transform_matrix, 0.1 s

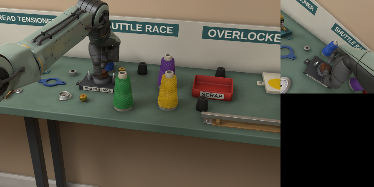R 628 65 49, 0 0 -100, 94 35 0, 12, tips 23 33 130, 24 76 131, 8 53 77, -13 50 69. Camera -157 -557 546, 74 45 -50, 53 -85 1
matrix: -0.354 0.935 -0.001 0.628 0.935 0.354 0.000 0.065 0.001 -0.001 -1.000 0.049; gripper: 0.012; thumb: 0.023 0.033 0.130; index: 0.024 0.076 0.131; middle: 0.008 0.053 0.077; ring: -0.013 0.050 0.069

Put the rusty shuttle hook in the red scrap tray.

matrix: -0.354 0.935 -0.001 0.628 0.935 0.354 0.000 0.065 0.001 -0.001 -1.000 0.062; gripper: 0.000; thumb: 0.023 0.043 0.125; index: 0.026 0.065 0.126; middle: 0.008 0.054 0.076; ring: -0.013 0.050 0.068
